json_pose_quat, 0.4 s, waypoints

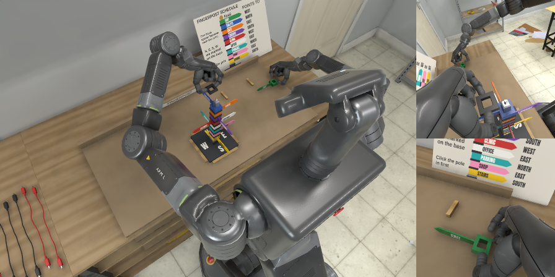R 511 -495 39, 4 45 -89, 100 -8 0, 24, tips 16 19 107, 16 74 108, 6 43 74, -10 40 66, -21 39 59. L 436 -50 309, -44 0 -90, 0 100 0, 18, tips 17 -24 107, 17 -68 108, 6 -45 63, -10 -43 56, -22 -42 51. Base. Camera -76 328 1004, 43 -31 -85, -57 -82 1
{"right": {"position": [0.511, -0.495, 0.039], "rotation": [0.159, -0.713, -0.661, -0.172], "gripper": 0.024, "thumb": [0.016, 0.019, 0.107], "index": [0.016, 0.074, 0.108], "middle": [0.006, 0.043, 0.074], "ring": [-0.010, 0.040, 0.066], "little": [-0.021, 0.039, 0.059]}, "left": {"position": [0.436, -0.050, 0.309], "rotation": [0.226, -0.001, -0.974, -0.002], "gripper": 0.018, "thumb": [0.017, -0.024, 0.107], "index": [0.017, -0.068, 0.108], "middle": [0.006, -0.045, 0.063], "ring": [-0.010, -0.043, 0.056], "little": [-0.022, -0.042, 0.051]}, "base": [0.000, 0.000, 0.000]}

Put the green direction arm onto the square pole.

{"right": {"position": [0.511, -0.494, 0.018], "gripper": 0.025, "thumb": [0.016, 0.019, 0.106], "ring": [-0.010, 0.041, 0.066]}, "left": {"position": [0.404, -0.050, 0.304], "rotation": [0.219, 0.006, -0.976, 0.004], "gripper": 0.003, "thumb": [0.017, -0.027, 0.105], "index": [0.018, -0.062, 0.106], "ring": [-0.010, -0.042, 0.056], "little": [-0.021, -0.041, 0.051]}}
